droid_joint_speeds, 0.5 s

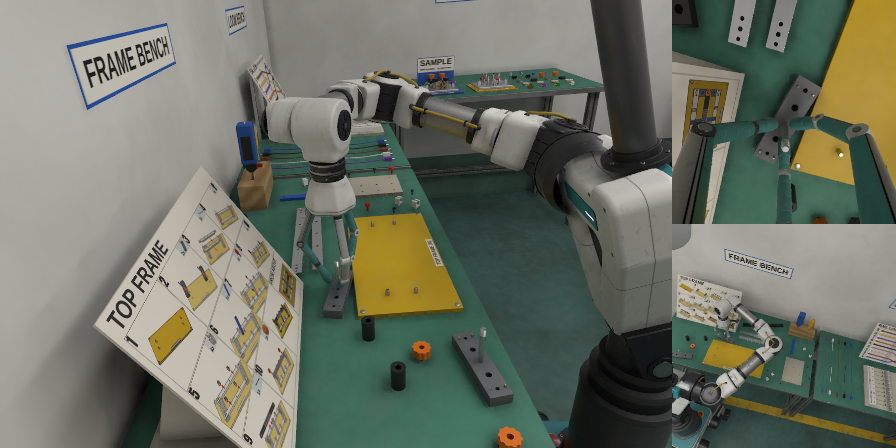R joints 123 34 -90 103 -77 95 76, 537 -48 32, 0 0 -100, -99 10 0, 16, tips 0 -15 199, 13 7 199, -12 7 199. Torso joints 132. Base. Camera 444 651 510, 11 -88 -46, -99 -9 -7

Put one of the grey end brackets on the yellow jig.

[0.00, 0.00, 0.00, 0.00, 0.00, 0.00, 0.00, 0.94, 0.000, 0.012, 0.002, -0.009, -0.005, 0.001, 0.008, -0.006, 0.001, 0.000, 0.000, 0.000, 0.000]
